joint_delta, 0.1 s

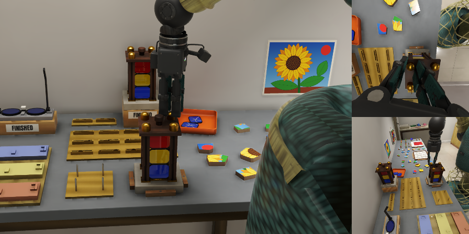R joints 149 -5 48 102 156 56 169, 583 194 986, 0 0 -100, -94 35 0, 25. Torso joints 482. Base. Camera -481 383 1426, 90 -17 -40, -17 -98 3

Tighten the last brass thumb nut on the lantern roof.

R469531540494440532354500 B500500500
